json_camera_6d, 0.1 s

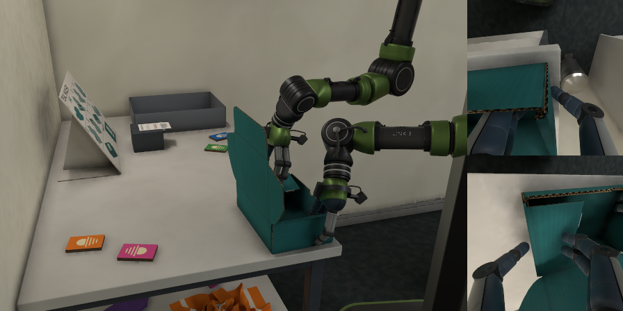R 101 58 1165, -16 98 6, 36 11 -92, 50, tips 0 -34 146, 12 34 147, -12 32 147. L 194 188 1006, -25 91 34, 10 37 -92, 3, tips 0 15 144, 12 -8 144, -12 -3 143. Base. Camera 1375, 0 -93 -38
{"right": {"position": [0.101, 0.058, 1.165], "rotation": [0.917, 0.130, 0.378, 0.365, 0.114, -0.924], "gripper": 0.050, "thumb": [0.000, -0.034, 0.146], "index": [0.012, 0.034, 0.147], "middle": [-0.012, 0.032, 0.147]}, "left": {"position": [0.194, 0.188, 1.006], "rotation": [0.963, 0.195, 0.187, 0.103, 0.373, -0.922], "gripper": 0.003, "thumb": [0.000, 0.015, 0.144], "index": [0.012, -0.008, 0.144], "middle": [-0.012, -0.003, 0.143]}, "base": [0.000, 0.000, 0.000]}

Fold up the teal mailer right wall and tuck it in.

{"right": {"position": [0.101, 0.075, 1.170], "rotation": [0.922, 0.108, 0.372, 0.355, 0.153, -0.922], "gripper": 0.051, "thumb": [0.000, -0.034, 0.146], "index": [0.012, 0.035, 0.147], "middle": [-0.012, 0.033, 0.147]}, "left": {"position": [0.196, 0.195, 1.009], "rotation": [0.965, 0.192, 0.179, 0.097, 0.373, -0.923], "gripper": 0.000, "thumb": [0.000, -0.016, 0.128], "index": [0.012, 0.011, 0.135], "middle": [-0.012, 0.012, 0.135]}, "base": [0.000, 0.000, 0.000]}
